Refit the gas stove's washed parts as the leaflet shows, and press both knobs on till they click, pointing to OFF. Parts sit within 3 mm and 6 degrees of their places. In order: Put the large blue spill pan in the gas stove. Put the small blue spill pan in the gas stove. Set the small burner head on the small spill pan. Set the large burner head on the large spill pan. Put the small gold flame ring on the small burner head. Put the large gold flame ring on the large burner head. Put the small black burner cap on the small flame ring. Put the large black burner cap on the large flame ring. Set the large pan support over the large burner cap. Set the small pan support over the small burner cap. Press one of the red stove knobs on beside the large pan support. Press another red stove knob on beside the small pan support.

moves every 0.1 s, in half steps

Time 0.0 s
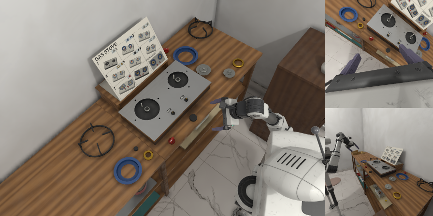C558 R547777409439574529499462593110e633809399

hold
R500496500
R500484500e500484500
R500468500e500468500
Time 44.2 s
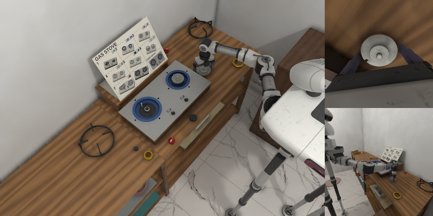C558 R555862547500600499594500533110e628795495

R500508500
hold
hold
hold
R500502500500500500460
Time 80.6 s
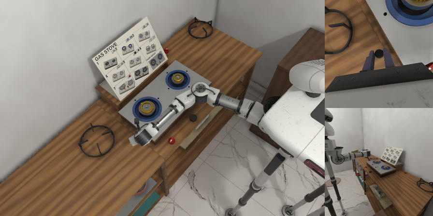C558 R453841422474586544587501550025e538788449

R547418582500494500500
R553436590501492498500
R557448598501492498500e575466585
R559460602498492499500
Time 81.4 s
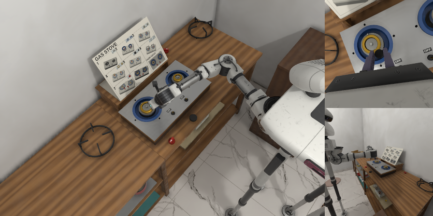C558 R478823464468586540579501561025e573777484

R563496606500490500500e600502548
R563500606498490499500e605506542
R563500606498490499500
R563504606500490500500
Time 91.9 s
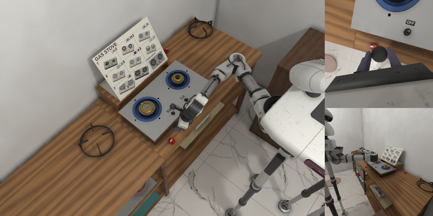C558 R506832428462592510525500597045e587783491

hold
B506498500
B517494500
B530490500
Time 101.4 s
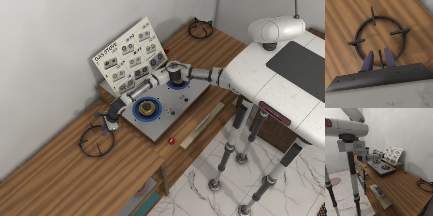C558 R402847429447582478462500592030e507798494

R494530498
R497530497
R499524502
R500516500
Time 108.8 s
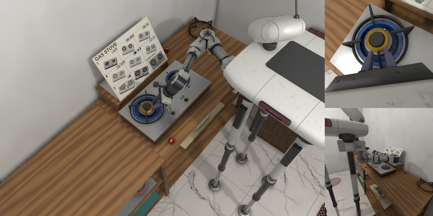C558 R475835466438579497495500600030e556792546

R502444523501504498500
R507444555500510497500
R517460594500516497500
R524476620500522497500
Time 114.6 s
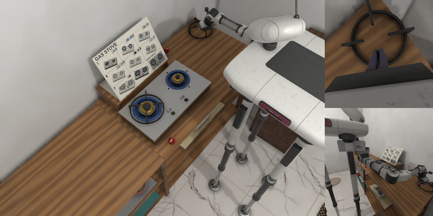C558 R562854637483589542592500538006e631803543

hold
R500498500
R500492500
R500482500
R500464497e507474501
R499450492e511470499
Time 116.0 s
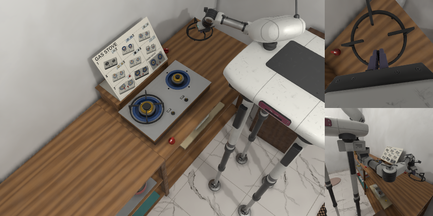C558 R555830604487589543595500531006e643790537

R471458402502508501500e505474497
R471458402500508500500
R469458402500506500500
R467462404502506501500
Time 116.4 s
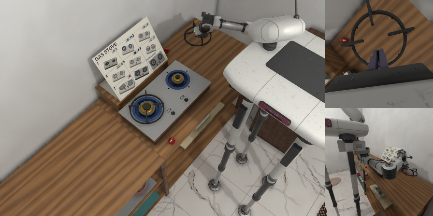C558 R549821583489589544597499525006e643785538

R465462404502508501500e475470515
R462462404500508500500e468464520
R461464406500506500500e455462523
R461468406502506501500e452442518
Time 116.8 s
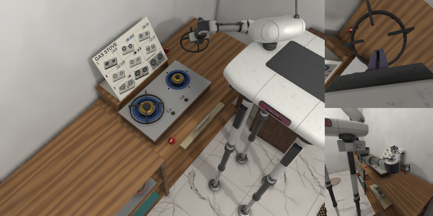C558 R541814563491589544598500520006e635778542

R457474403502508501500e443424516
R456480402500508500500e428434519
R452490404500506500500e413452522
R449500404502506501500e401464523
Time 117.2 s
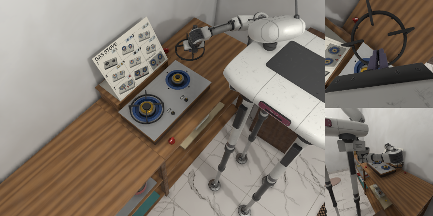C558 R533810545494589544599500515006e621764546

R449508404502508501500e391468520
R449512407500508500500e383472513
R448524411500506500500e378480507
R450536416502506501500e376488500
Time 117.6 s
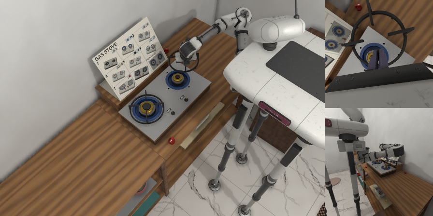C558 R520814522497589545600500508006e596759549

R457546426e386500495
R464552440500504500500e403508493
R474552459
R485546477
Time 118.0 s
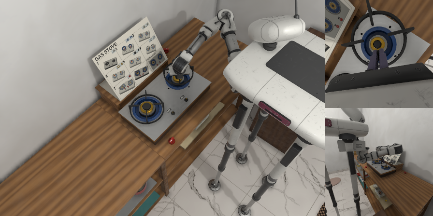C558 R512825509498589545600500505006e575760548

R495532491
R500520497
hold
hold
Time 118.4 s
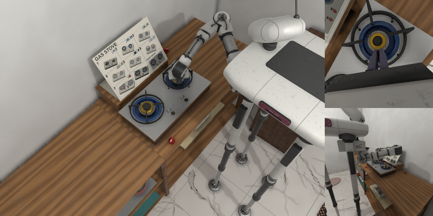C558 R511831508498590544600500505006e572763549

R500496500503500500500
hold
hold
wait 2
R501498498
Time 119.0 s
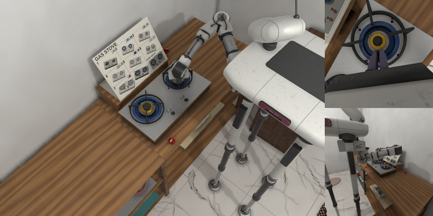C558 R511831508498589545600500505006e572763548

R501502498
R501504498503500503500
R501504496
R501504496
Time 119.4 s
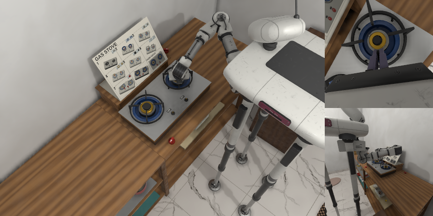C558 R512832507497589546600501505006e571764548

R501506498
R502508501
R500508500
R500508500
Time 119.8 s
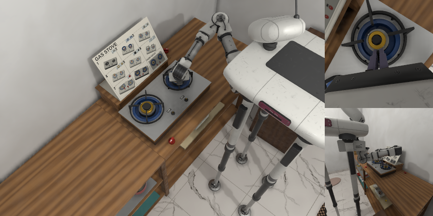C558 R512834507497589546600501505006e571765549

R500508500
R500508500
R500508500
R501506498
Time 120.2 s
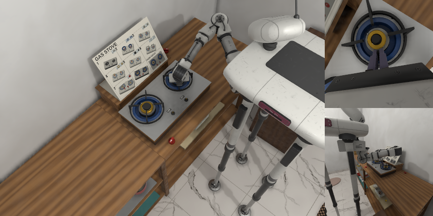C558 R512837507497589546600501505006e570766549

hold
hold
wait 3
R500502500500502500534
hold
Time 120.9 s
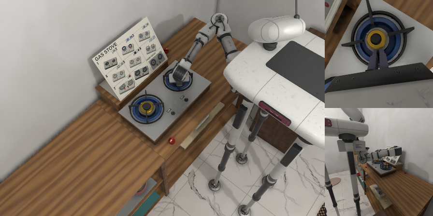C558 R512837507497589546600501504006e570766549

hold
hold
hold
hold
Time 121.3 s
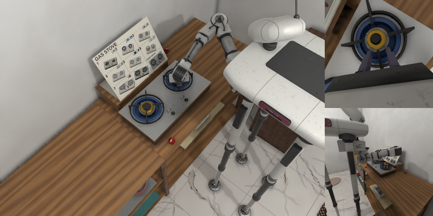C558 R512837507498589546600501504040e570766549

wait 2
R499492502
R499480502
R498460493498496499500
R496440479496492499500e505466491
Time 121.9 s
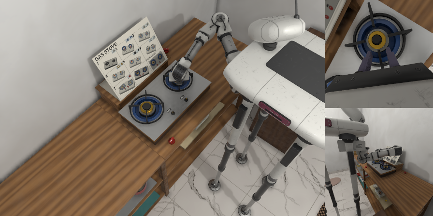C558 R511832507497589545600500505040e570764548

R491440451493484499500
R483460414487472497500
R478486387483462496500
R477506376481458495500
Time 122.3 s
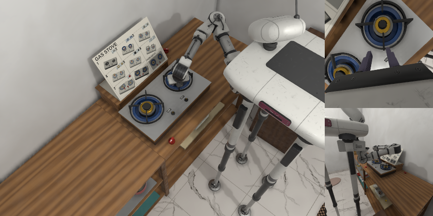C558 R509823493492592538598500520040e562762545

R480518376481458492500e410524468
R480526376481458492500e409528462
R482530377482458490500e409530454
R480532378483458489500e409532447
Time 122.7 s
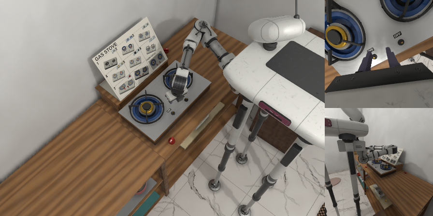C558 R504828463488597520585500553040e542767537

R482536380482460488500
R484538381484460487500
R485546385487460487500
R486556393487464487500
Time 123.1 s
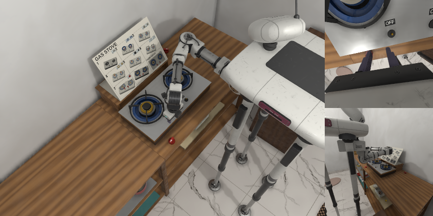C558 R500836437493600506565499576040e523776522

R490560412489470488500e448546437
R492558434494478492500e462540451
R496550458495484496500e474532469
R498536477497492497500e488522483
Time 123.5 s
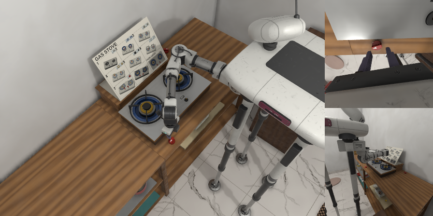C558 R498848422500600501550500587040e514785511

R498520490498496499500e497512497
hold
hold
hold
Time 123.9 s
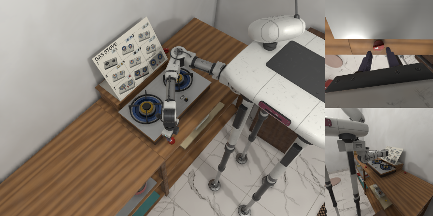C558 R498851421500600500549500587040e514787510

hold
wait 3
R501504498500500500517
R501510498
R501516498
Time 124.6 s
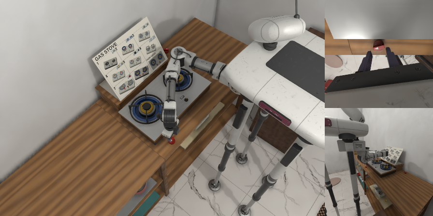C558 R498852421500600500549500587041e514787510

R503522497500498500500
R503528497
R501532498
R501530498
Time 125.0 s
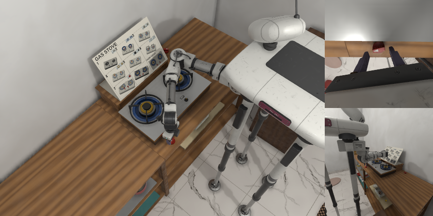C558 R499858421500600500548500588057e513790509

R501528498
R500524500
R499516502
R500508500
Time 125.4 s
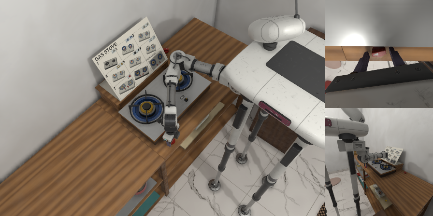C558 R499863420500600500548500588057e513793509

hold
hold
hold
R500488500e498486499
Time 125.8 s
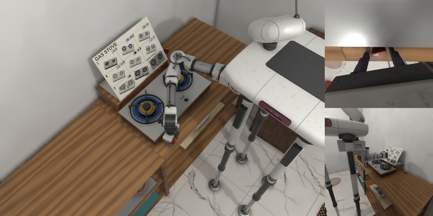C558 R499863420500600500548500588057e513793509

R500474500
R501458498
R503448500
R504456498
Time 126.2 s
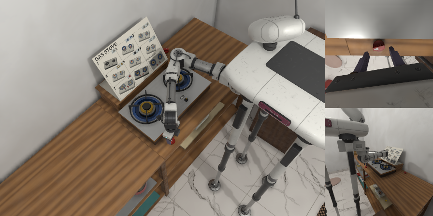C558 R499853420500600500548500588057e513789509

R504472498500502500500
R501488498
hold
hold
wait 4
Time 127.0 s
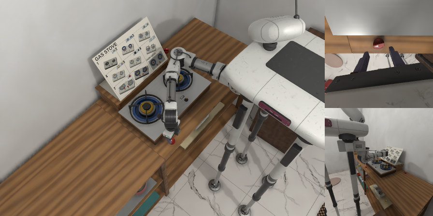C558 R499851420500600500549500587057e513787509

R500508500500498500500
R499518502500496500500
R496530502500496500500
R496536502500496500500e500512500
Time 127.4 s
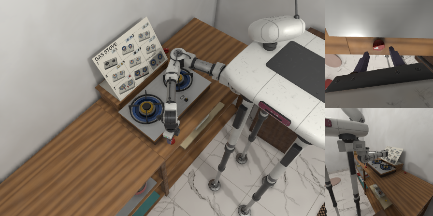C558 R499855420500600500547500588057e513789509

R499536502500496500500
R499530502
R499524502500498500500
R500518500
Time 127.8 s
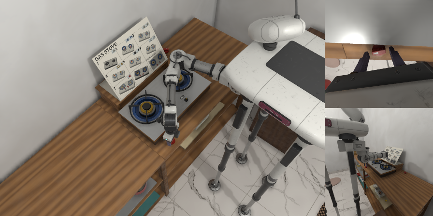C558 R499861420500600500545500589057e513792509

hold
R500502500
hold
hold
R500500500500500500460
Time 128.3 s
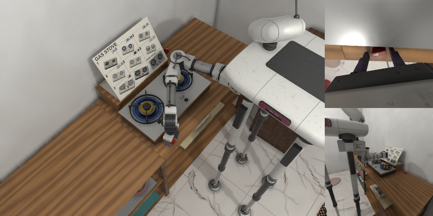C558 R499863420500600500545500589057e513793509

R500500500500500500460
R500500500500500500460
R500500500500500500460
R500500500500500500462
hold
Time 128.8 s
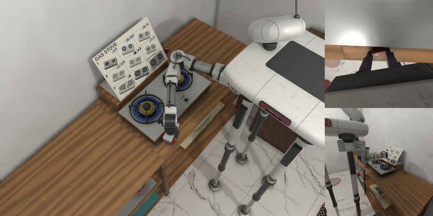C558 R499863420500600500545500589037e513793509

R500494500
R500482500
R505466507500510500500
R516454518500530500500e512474523
